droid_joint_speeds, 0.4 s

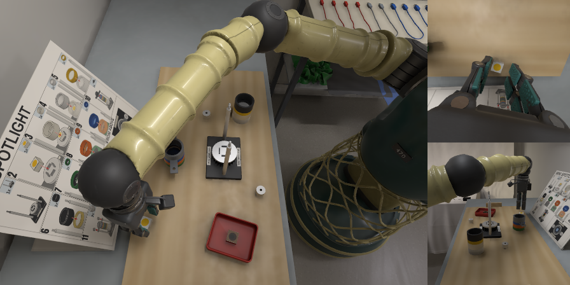R joints 109 19 71 57 -67 -89 -103, 959 -101 73, 0 1 -100, 66 75 0, 38. Torso joints 414. Camera 895 86 655, -25 -46 -85, -91 41 5

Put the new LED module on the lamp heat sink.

[-0.01, -0.01, 0.00, -0.02, 0.00, 0.00, 0.00, 0.66, 0.000]
